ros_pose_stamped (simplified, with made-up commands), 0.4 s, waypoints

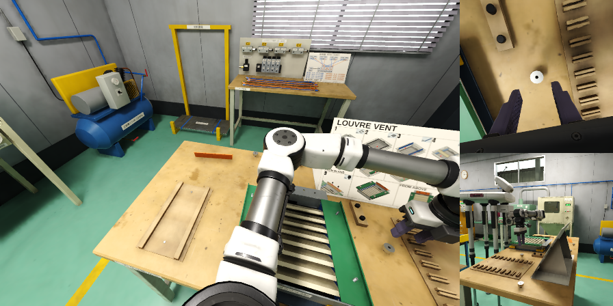R 457 -474 104, 8 -4 -100, -28 -96 2, 42. Base. Head 0 39. Camera 256 0 549, 78 0 -63, 0 -100 0
pose: {position: {x: 0.4574, y: -0.4737, z: 0.1043}, orientation: {x: 0.989, y: -0.143, z: 0.044, w: 0.014}}
gripper: {position: 0.0423}
base: {forward: 0.0000, left: 0.0000, turn_left: 0.000}
head: {pan: -0.001, tilt: 0.681}

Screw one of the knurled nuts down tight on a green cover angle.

pose: {position: {x: 0.4585, y: -0.4741, z: 0.0252}, orientation: {x: 0.992, y: -0.128, z: 0.001, w: 0.000}}
base: {forward: -0.0001, left: -0.0002, turn_left: 0.000}
